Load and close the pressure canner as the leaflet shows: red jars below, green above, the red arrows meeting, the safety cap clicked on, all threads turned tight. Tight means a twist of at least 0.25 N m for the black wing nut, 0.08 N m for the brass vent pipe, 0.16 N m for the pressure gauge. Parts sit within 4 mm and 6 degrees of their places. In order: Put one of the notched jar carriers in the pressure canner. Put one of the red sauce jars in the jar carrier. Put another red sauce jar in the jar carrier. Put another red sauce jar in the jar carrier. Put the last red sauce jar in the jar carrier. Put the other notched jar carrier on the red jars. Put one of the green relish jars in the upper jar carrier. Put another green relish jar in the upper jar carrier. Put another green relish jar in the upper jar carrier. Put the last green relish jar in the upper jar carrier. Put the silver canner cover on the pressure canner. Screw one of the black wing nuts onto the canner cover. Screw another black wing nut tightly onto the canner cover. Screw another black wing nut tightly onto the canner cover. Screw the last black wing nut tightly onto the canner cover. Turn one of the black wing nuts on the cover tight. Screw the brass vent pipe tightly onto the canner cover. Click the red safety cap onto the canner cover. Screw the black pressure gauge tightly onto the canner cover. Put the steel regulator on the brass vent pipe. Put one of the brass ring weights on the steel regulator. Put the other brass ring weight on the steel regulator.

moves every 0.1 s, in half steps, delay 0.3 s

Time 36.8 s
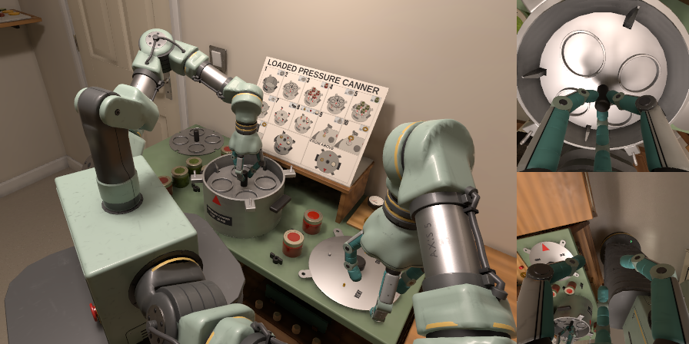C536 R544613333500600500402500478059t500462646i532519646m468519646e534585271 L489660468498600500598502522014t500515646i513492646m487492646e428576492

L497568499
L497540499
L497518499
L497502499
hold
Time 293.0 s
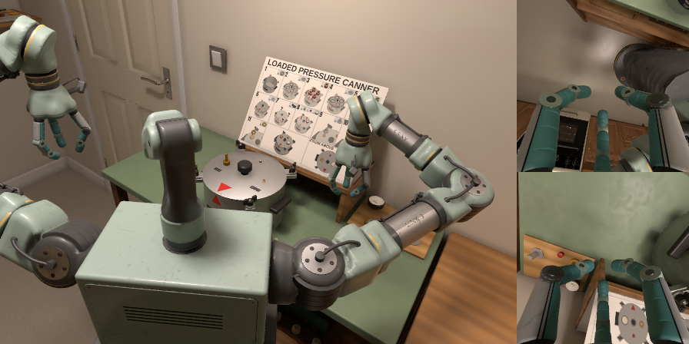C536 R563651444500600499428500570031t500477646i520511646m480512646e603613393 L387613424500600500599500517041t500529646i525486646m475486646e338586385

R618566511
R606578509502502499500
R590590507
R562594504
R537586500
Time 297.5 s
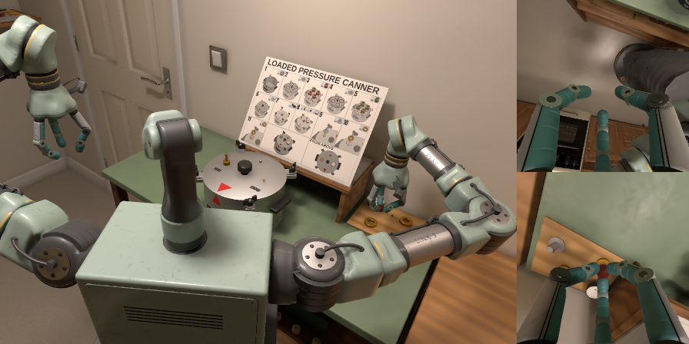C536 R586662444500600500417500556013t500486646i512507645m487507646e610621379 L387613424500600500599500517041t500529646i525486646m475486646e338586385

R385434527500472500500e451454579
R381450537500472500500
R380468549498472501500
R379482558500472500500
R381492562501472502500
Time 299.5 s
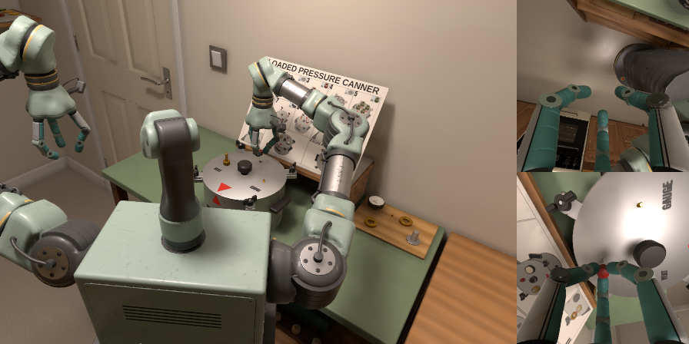C536 R500645482500600499401500488013t500486646i513507645m487508646e550602434 L386613424500600500599500517041t500529646i525486646m475486646e338586385

hold
R503498497
R505498496
hold
R505498496
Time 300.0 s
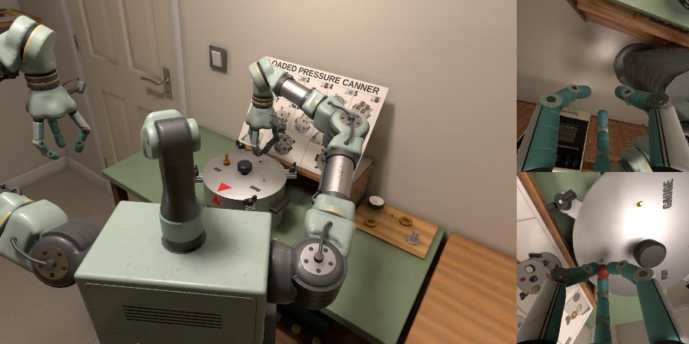C536 R500645482500600500401500488013t500486646i513507645m487508646e550602434 L386613424500600500599500517041t500529646i525486646m475486646e338586385

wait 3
R501500497
R504506498499500498500
R504510498
R504512498498500496500
R503512497
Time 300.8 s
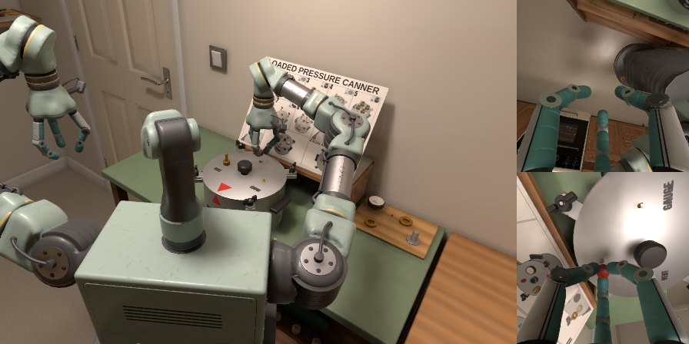C536 R501645482500600500401500488013t500486646i513507645m487508646e550602434 L386613424500600500599500517041t500529646i525486646m475486646e338586385

R503512497498500496500
R503512497
R501512497
R501512497
R501512497
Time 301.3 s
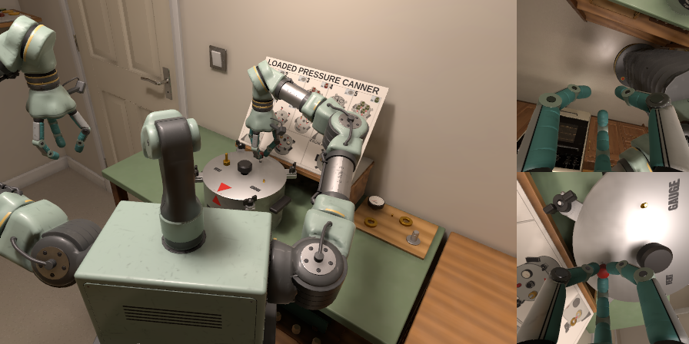C536 R501648482502600499401501488013t500486646i513507645m487508646e550603434 L386613424500600500599500517041t500529646i525486646m475486646e338586385

R504512498
R504508498
R503504497
hold
hold
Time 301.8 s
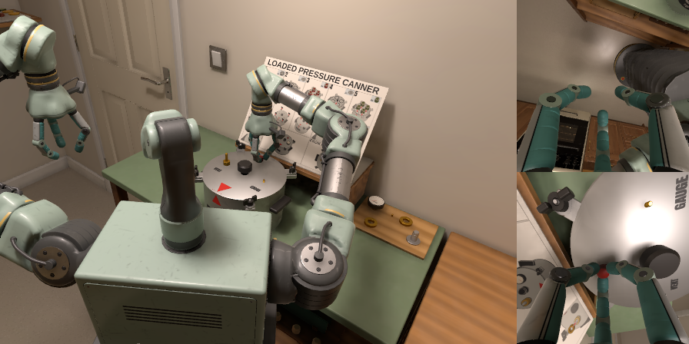C536 R501651482502600498401502488013t500486646i513507645m487507646e550605435 L386613424500600500599500517041t500529646i525486646m475486646e338586385

hold
Rt500507497i492495496m509495496
R501496497t500501499i499499499m502499499
R501486497501500502500t500499500i501501500m499501500
R501476497503500503500t500498500i502501500m498501500
R504474498t500498500
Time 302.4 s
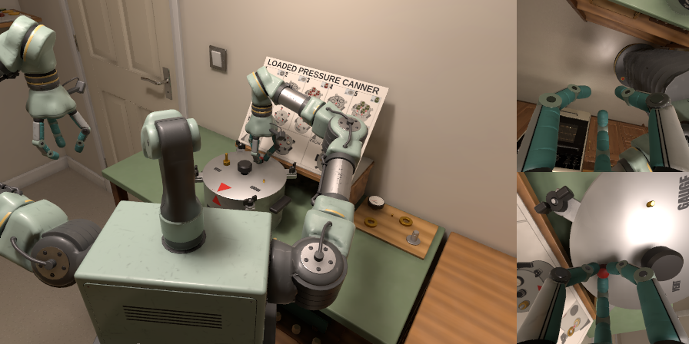C536 R501652482502600498401502488014t500486646i513507646m487508646e550606435 L386613424500600500599500517041t500529646i525486646m475486646e338586385

R504478498503500503500
hold
R501492497t500499500i501501500m499501500
Rt500498500
Ri502501500m498501500
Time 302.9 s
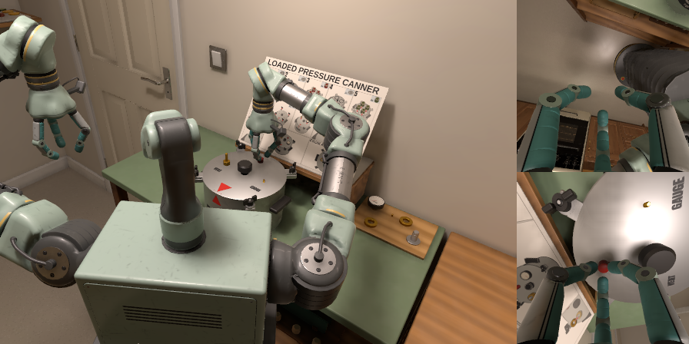C536 R501648483501600500401501488019t500483646i515508646m485509646e550604434 L386613424500600500599500517041t500529646i525486646m475486646e338586385

Ri501501501
Ri501501501
Rt500504501i497498501m503498501
Ri496498500
Rt500505500i495497500m504498500
Rt500506500i495497500m505497500
Rt500505500i495497500m505497500
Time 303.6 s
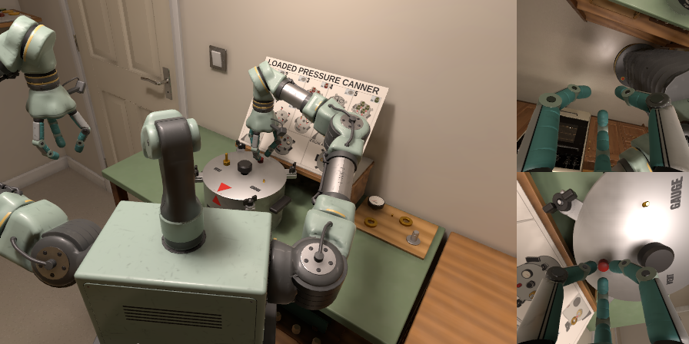C536 R501648483501600500401501488020t500483647i516509647m484509647e550604434 L386613424500600500599500517041t500529646i525486646m475486646e338586385

Rt500505500i495497500m505497500
Rt500506500i495497500m505497500
R501500497t500505500i495497500m505497500
R501502497i497498499m504498499
R503506497t500505497i493496496m506496496
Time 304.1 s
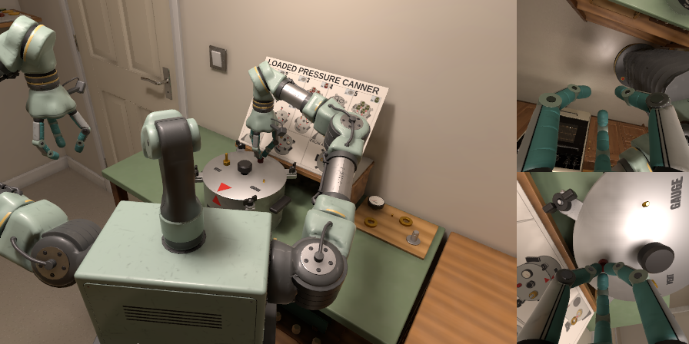C536 R501648483501600500401501488004t500491647i509505647m491505647e550604434 L386613424500600500599500517041t500529646i525486646m475486646e338586385

R503510497t500506497i493496496m507496496
R503512497
R504516498
R504522498
R504526498m506497497
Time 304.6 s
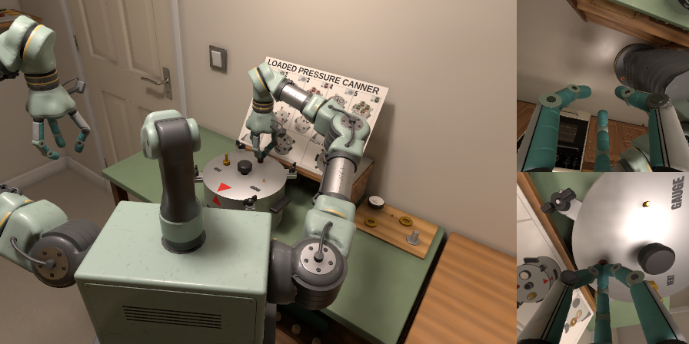C536 R501648482500600501401500488000t500493647i506504647m493504647e551604434 L386613424500600500599500517041t500529646i525486646m475486646e338586385

R504528498t500508496i491495495m509495495
R504534498i491495496
R504538498
R504544498
R504548498
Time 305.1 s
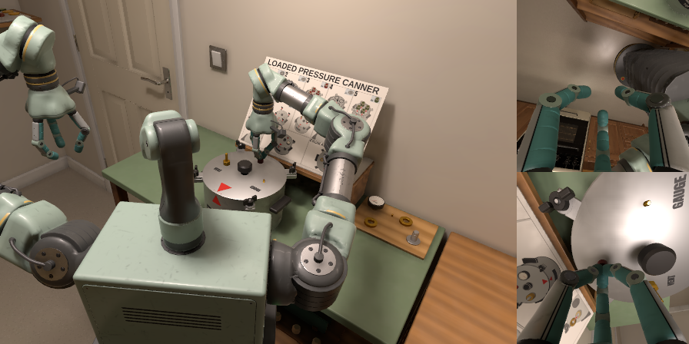C536 R501649482500600502401500488000t500493647i506503646m493503647e551605434 L386613424500600501599500517041t500529646i525486646m475486646e338586385

R504554500496500500500
R504500500497500499500
hold
hold
Ri491495495m509495495
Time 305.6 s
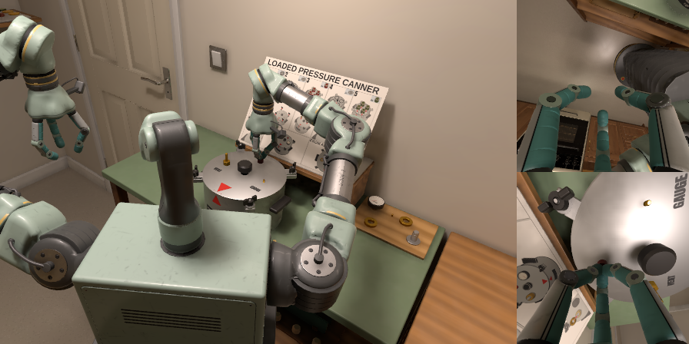C536 R501649482500600502401500488000t500492647i506503646m493503647e551605435 L386613424500600501599500517041t500529646i525486646m475486646e338586385

R503502497t500509496i489494494m510494494
Rt500510495i488493493m511494493
R509490492498498501500t500505497i493495495m508496495
R520468485498496501500t500487500i509505500m492505500
R545456468500488500500t500470501i527516501m474515501
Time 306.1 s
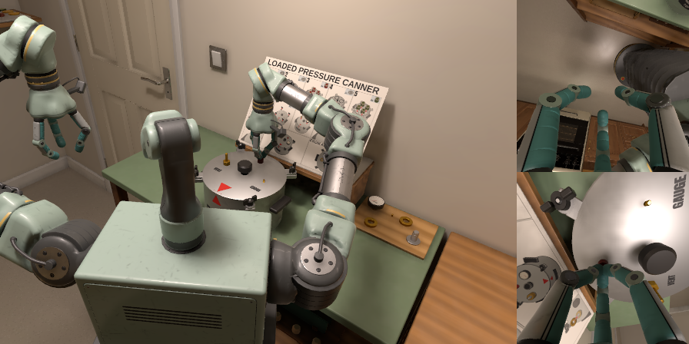C536 R501648483500600501401501488000t500493647i506504647m493504647e551604434 L386613424500600500599500517041t500529646i525486646m475486646e338586385

R575462446501478497500t500468500i530518500m470518500
R600480427503470497500t500475499i524514500m476514500
R613492419503466497500t500488499
R615498418503464497500
R615498417503464497500
